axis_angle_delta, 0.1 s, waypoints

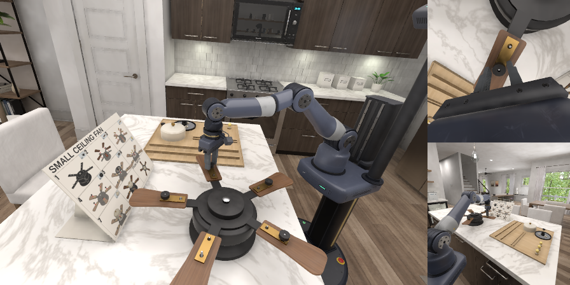R 700 -45 144, -2 2 -100, 83 56 0, 37. Base. Camera 992 588 614, -37 -80 -47, -92 39 7

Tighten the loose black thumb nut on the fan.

position: 0.0 0.0 0.0; rotation: -0.02 -0.02 1.00 23.5
base: 0.0 0.0 0.0
